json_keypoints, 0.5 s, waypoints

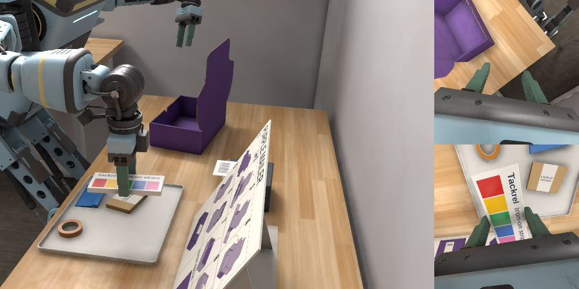R 502 -583 130, 1 0 -100, -14 99 0, 64. L 428 211 215, -6 -42 -90, -63 72 -30, 60. Base. Camera 815 -1403 656, -14 88 -45, 98 18 4
{"right": {"points": [501.3, -582.1, 250.3, 507.8, -623.9, 130.5, 496.1, -541.2, 130.2]}, "left": {"points": [435.1, 262.4, 323.8, 403.1, 240.3, 203.4, 453.5, 182.6, 227.4]}, "base": [0.0, 0.0, 0.000]}

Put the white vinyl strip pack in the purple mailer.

{"right": {"points": [485.3, -479.0, 258.9, 511.0, -510.2, 139.2, 460.2, -449.6, 138.6]}, "left": {"points": [435.3, 261.8, 325.0, 403.1, 240.1, 204.5, 453.6, 182.3, 228.3]}, "base": [-0.1, -0.3, 0.000]}
